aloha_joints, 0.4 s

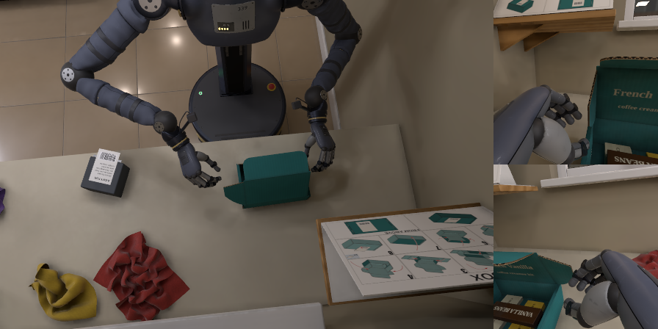R joints 48 57 -66 121 18 -34 100, 541 -98 158, 25 69 -68, 96 -9 26, 19, tips 16 32 123, 21 64 125, 4 67 125, -12 67 122, -27 69 109. L joints -5 36 -19 125 -21 -43 94, 528 209 109, 67 -40 -62, -73 -51 -45, 30, tips 15 -25 124, 21 -70 125, 4 -70 125, -12 -71 121, -27 -73 109. Torso joints 708. Base. Camera 801 -30 1279, -24 2 -97, 10 100 0
[-0.094, 0.621, -0.338, 2.187, -0.365, -0.751, 1.632, 0.31, 0.015, -0.025, 0.124, 0.021, -0.070, 0.125, 0.004, -0.070, 0.125, -0.012, -0.071, 0.121, -0.027, -0.073, 0.109, 0.832, 0.992, -1.160, 2.108, 0.309, -0.598, 1.751, 0.19, 0.016, 0.032, 0.123, 0.021, 0.064, 0.125, 0.004, 0.067, 0.125, -0.012, 0.067, 0.122, -0.027, 0.069, 0.109, 0.708, 0.000, 0.000, 0.000]

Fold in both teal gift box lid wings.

[0.036, 0.725, -0.448, 2.142, -0.227, -0.781, 1.485, 0.33, 0.015, -0.024, 0.124, 0.021, -0.071, 0.125, 0.004, -0.070, 0.125, -0.012, -0.071, 0.122, -0.027, -0.074, 0.109, 0.937, 0.949, -1.156, 1.995, 0.449, -0.553, 1.796, 0.25, 0.015, 0.027, 0.124, 0.021, 0.066, 0.126, 0.004, 0.066, 0.125, -0.012, 0.067, 0.122, -0.027, 0.069, 0.109, 0.708, 0.000, 0.000, 0.000]
